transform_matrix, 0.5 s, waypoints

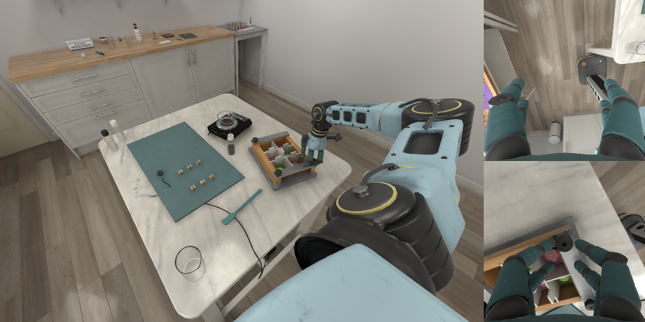R 331 -637 95, 0 0 -100, -75 66 0, 31, tips 19 -23 131, 19 24 131, -19 23 131, -19 -23 131. L 359 370 475, 0 0 -100, -19 -98 0, 112, tips 19 66 131, 19 -66 131, -19 -66 131, -19 66 131. Base. Head -43 46. Camera 112 -56 654, 51 -48 -71, -68 -73 0
right matrix: -0.664 -0.748 0.000 0.331 -0.748 0.664 0.000 -0.637 0.000 0.000 -1.000 0.095; gripper: 0.031; thumb: 0.019 -0.023 0.131; index: 0.019 0.024 0.131; middle: -0.019 0.023 0.131; ring: -0.019 -0.023 0.131
left matrix: 0.982 -0.190 0.001 0.359 -0.190 -0.982 0.002 0.370 0.001 -0.002 -1.000 0.475; gripper: 0.112; thumb: 0.019 0.066 0.131; index: 0.019 -0.066 0.131; middle: -0.019 -0.066 0.131; ring: -0.019 0.066 0.131
base: 0.000 0.000 0.000
head: -0.750 0.795

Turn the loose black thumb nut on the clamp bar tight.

right matrix: 0.506 -0.862 -0.001 0.309 -0.862 -0.506 0.000 -0.635 0.000 0.001 -1.000 0.095; index: 0.019 0.023 0.131; middle: -0.019 0.024 0.131
